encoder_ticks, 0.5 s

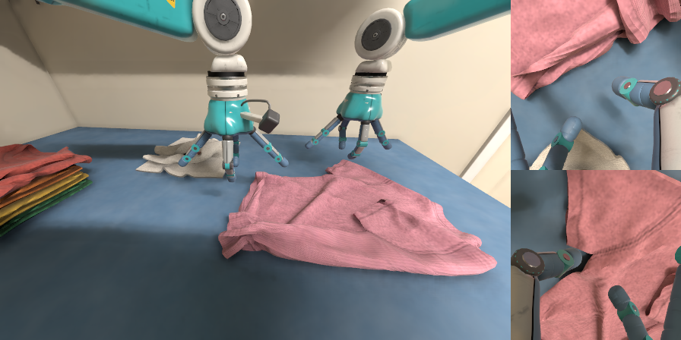R joints 88 41 -94 73 100 -71 -134, 551 -197 81, 0 0 -100, -100 -3 0, 37, tips 0 -25 123, 93 0 112, 0 25 123, -93 0 111. L joints 88 31 -87 91 -89 76 -101, 445 60 84, -1 0 -100, -100 -4 1, 40, tips 0 27 123, 96 0 108, 0 -27 123, -96 0 109. Torso joints 438. Base. Head 3 32. Camera 167 4 253, 85 4 -52, 5 -100 0
3046,2520,984,2883,3182,1237,518,37,0,-25,123,93,0,112,0,25,123,-93,0,111,3045,2404,1062,3087,1032,2911,899,40,0,27,123,96,0,108,0,-27,123,-96,0,109,438,0,0,2048,2080,2407

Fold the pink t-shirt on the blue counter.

3021,2479,1001,2728,3195,1222,450,37,0,-25,123,96,0,108,0,26,123,-96,0,108,3055,2299,1073,2886,1054,2927,754,40,0,27,123,96,0,109,0,-27,123,-97,0,108,438,0,0,2048,2079,2407
